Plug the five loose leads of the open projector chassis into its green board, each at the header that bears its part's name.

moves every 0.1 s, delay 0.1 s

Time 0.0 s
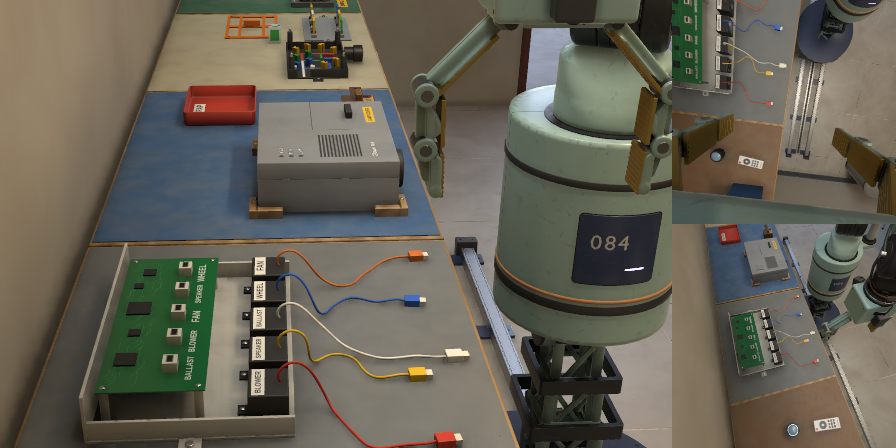C525 R543587453500600500600500505176e578427537

hold
B497500499
B489500498
B478500496
B467500494
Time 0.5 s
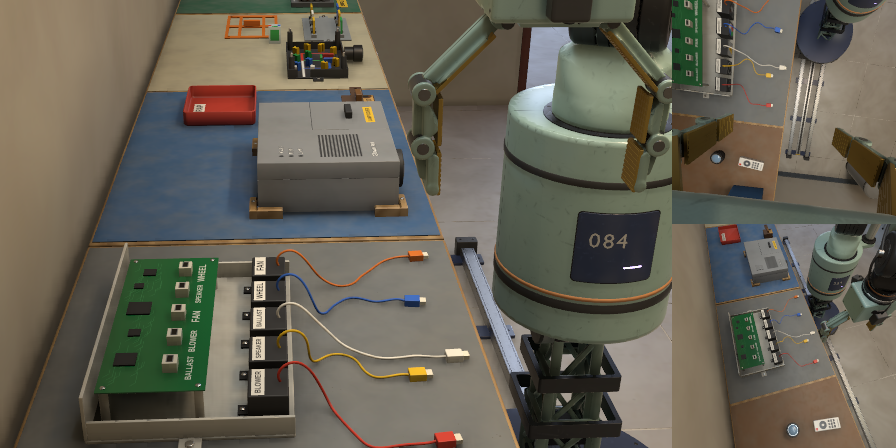C525 R542587456500600501600500504176e577427539

B457499492
B450499490
B444499489
B439498489
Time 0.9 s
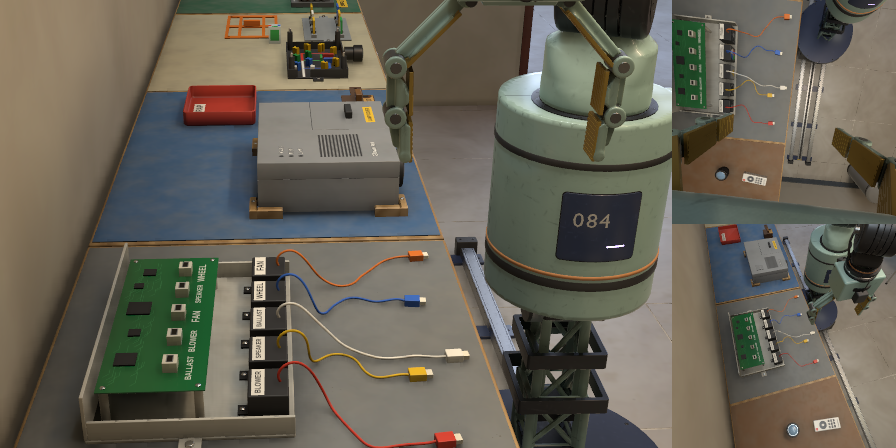C525 R537587477500600500600500502176e575427557

B437498488
B437497488
B440496488
B443497489
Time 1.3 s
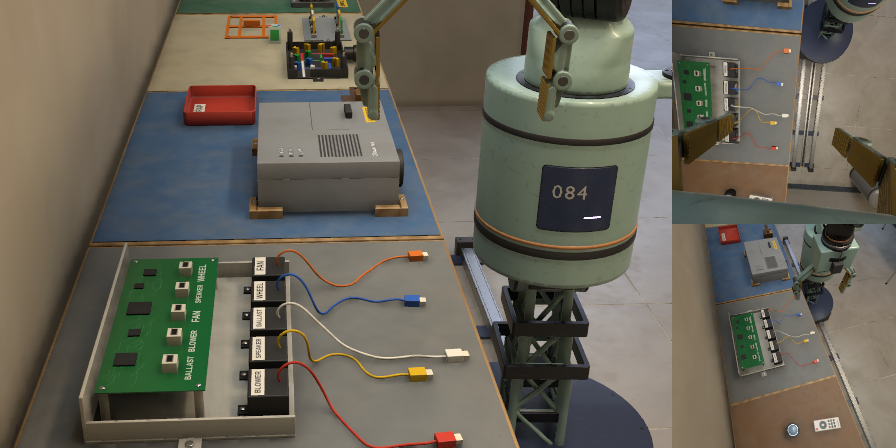C525 R530587506500600500600500498176e571427585

B449497490
B457496492
B466496493
B476498495
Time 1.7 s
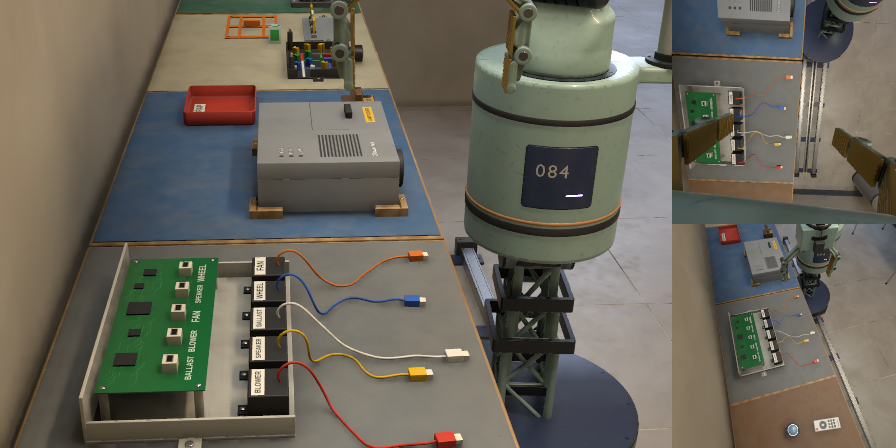C525 R525587530500600499600500495176e568427608

B487499498
hold
hold
hold
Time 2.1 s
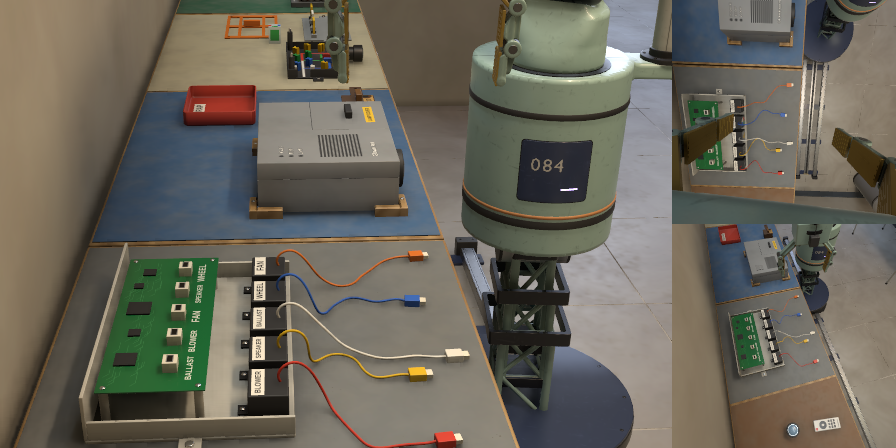C525 R524587535500600499600500495176e567427616

hold
hold
hold
R500506488503505498460
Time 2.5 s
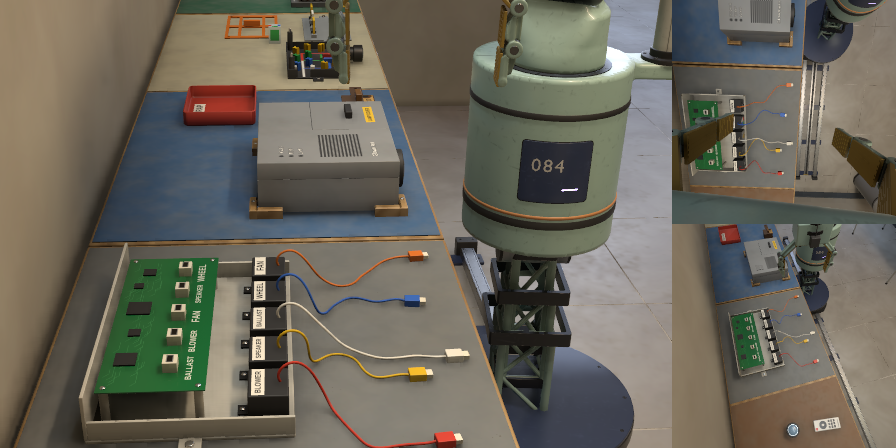C525 R524587535500600500600500495176e567427615

R500512475505511495460
R499518464507514494460
R500518464508515493460
R501519463507516493460
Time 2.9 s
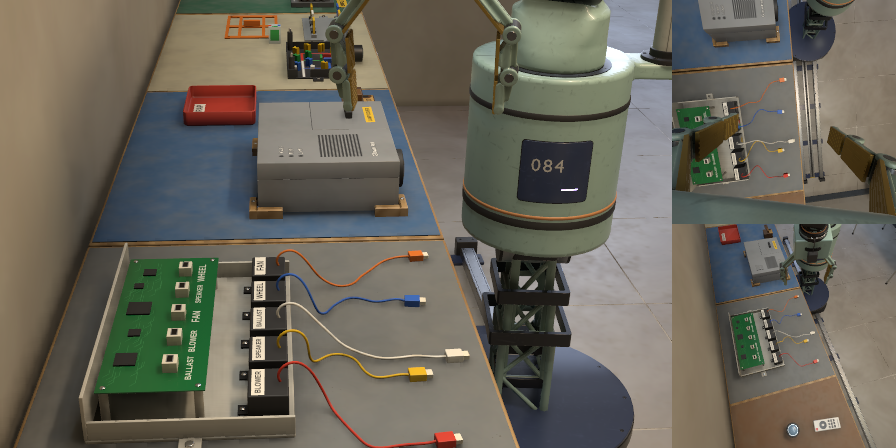C525 R524592524507599508598495479156e562434603

R499520462507516493460
R500519463507515493460
R500520462507515493460
R500521463506516493460
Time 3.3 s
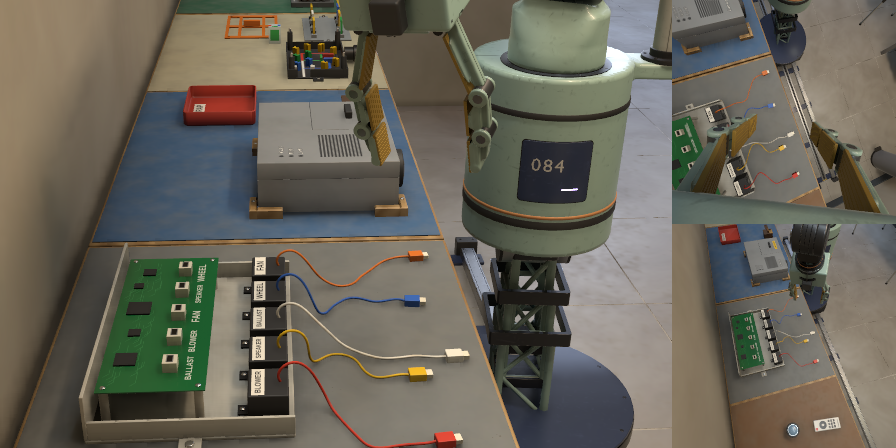C525 R524600508520596517589489455098e552449583

R500521464506516493460
R500521464506517492460
R501522463506517492471
R500522464506516493500
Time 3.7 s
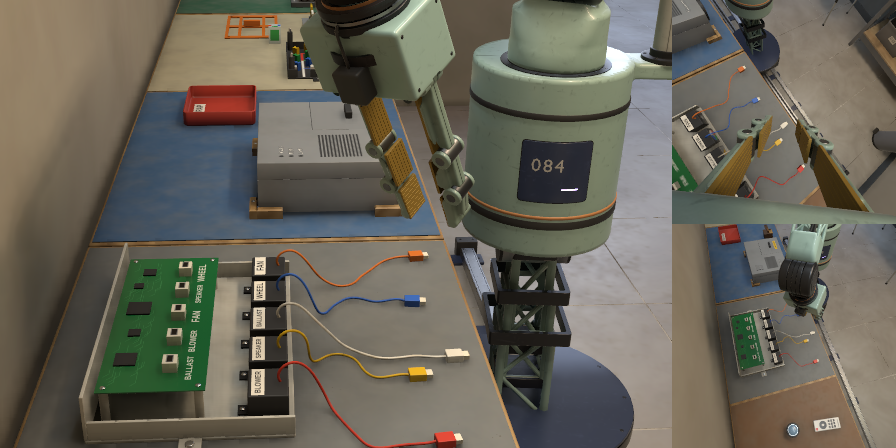C525 R524608492535591522574487434041e542468566

R500523464506516493500
R500524465506517492500
R500524465506517492500
R500526465506517492500
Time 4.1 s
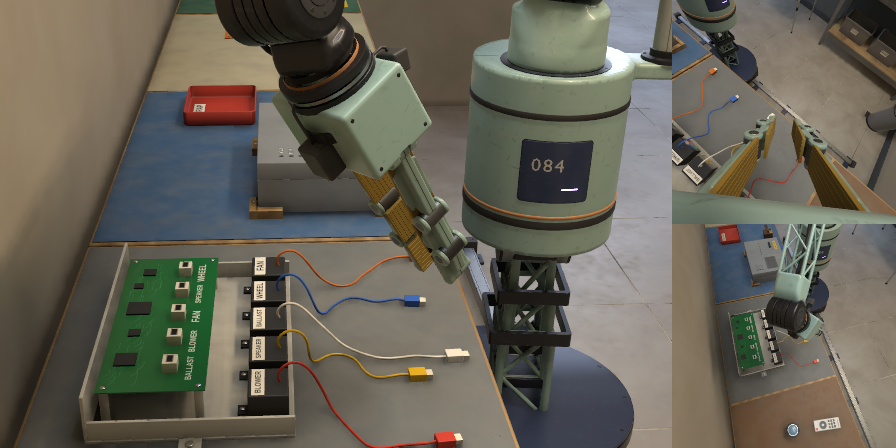C525 R524618477548585522555490417034e534489552

R500527466506517492500
R500528468506517492500
R500529469505517492500
R500531472505517493500
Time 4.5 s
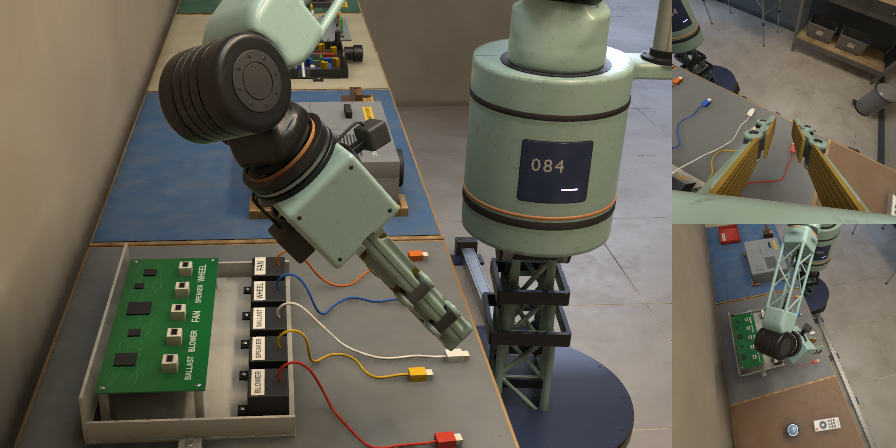C525 R524629463561577519534496406034e525513542

R500533475505516493500
R500534481503511495500
R499531488
R500520495
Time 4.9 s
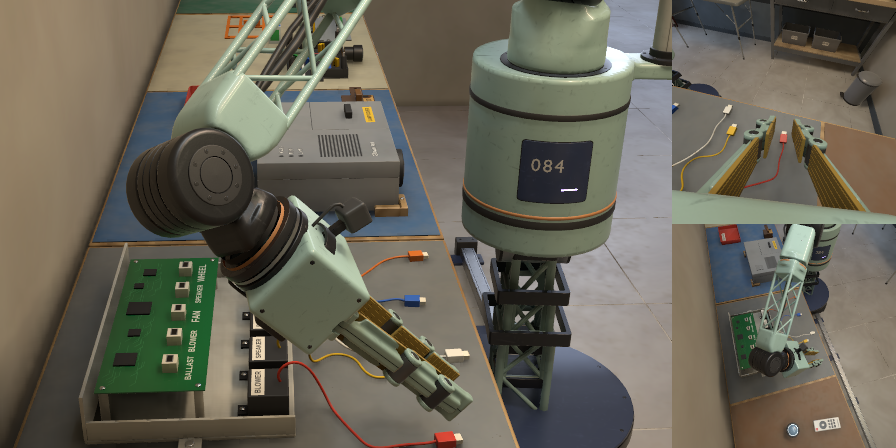C525 R524644453570571513517502402034e519539536

R500510498
R499503500
R499501500
hold
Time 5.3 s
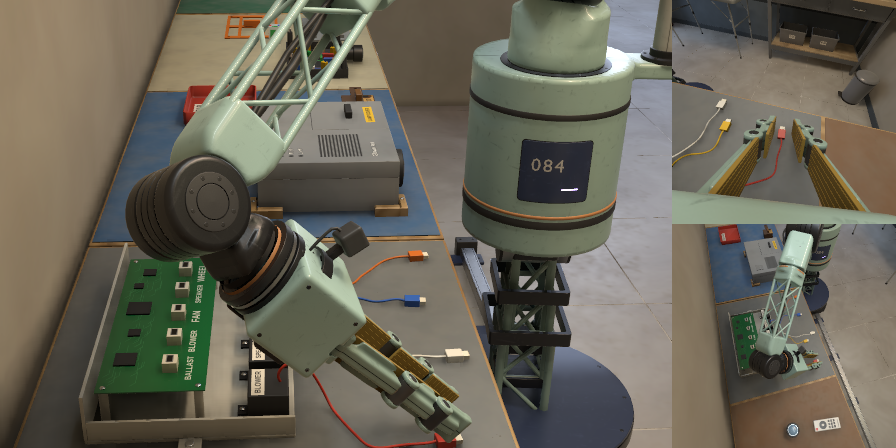C525 R523647453570570512516500401034e519540536

hold
hold
hold
hold
R500507501
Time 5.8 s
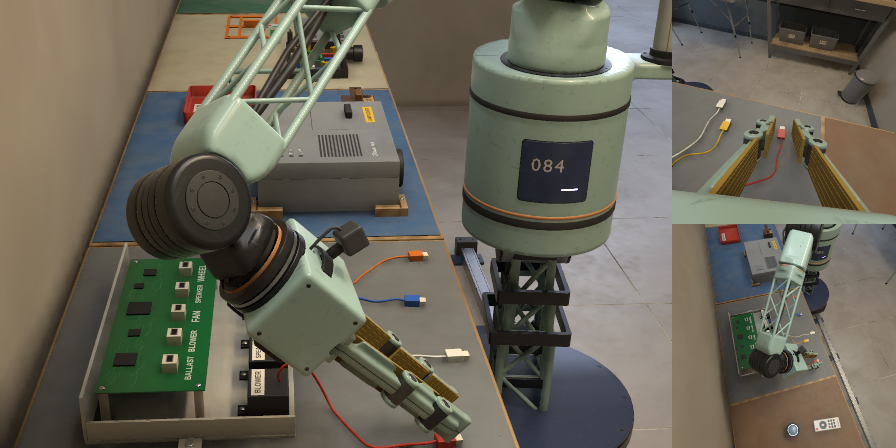C525 R524647453570571512516500401034e519539536

R499513501499500500500
R499514501
R500509501
R500505500
